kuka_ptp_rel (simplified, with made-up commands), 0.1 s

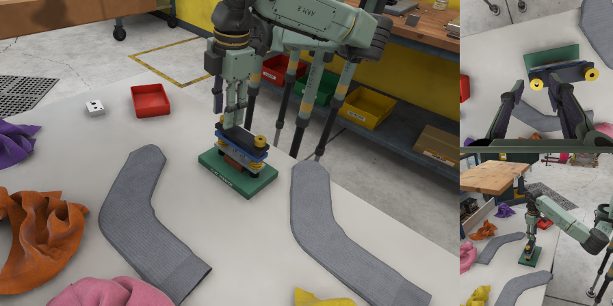R joints -87 105 68 101 71 108 165, 611 258 136, 0 0 -100, 9 100 0, 46. Torso joints 539. Base. Camera 959 652 480, -52 -55 -66, -77 64 7

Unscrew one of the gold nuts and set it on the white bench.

PTP_REL {A1 0.02, A2 -0.19, A3 0.09, A4 0.15, A5 0.20, A6 -0.07, A7 0.47}
